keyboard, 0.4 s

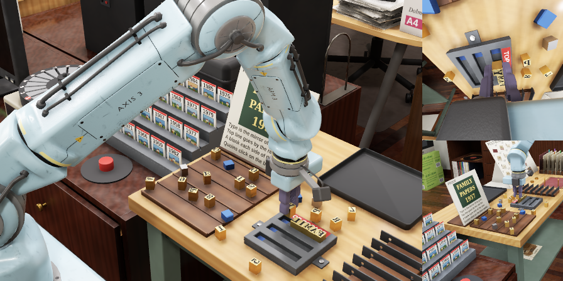R 137 718 927, 0 100 0, 71 0 70, 16. Base. Camera 769, 0 53 85, 100 1 0

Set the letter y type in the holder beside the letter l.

> f12 x6
